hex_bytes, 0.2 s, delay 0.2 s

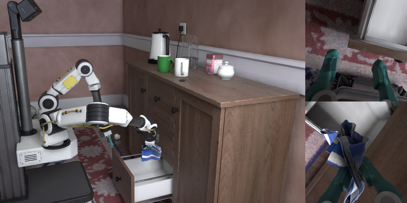R -3 652 1410, 5 84 54, 8 -55 83, 3. L -262 756 1691, 26 96 11, 39 -1 -92, 52. Camera 1109, 0 28 96, 100 -1 0

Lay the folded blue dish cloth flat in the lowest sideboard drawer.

8C997298080088E707FFF92C67E6A78117AD805485
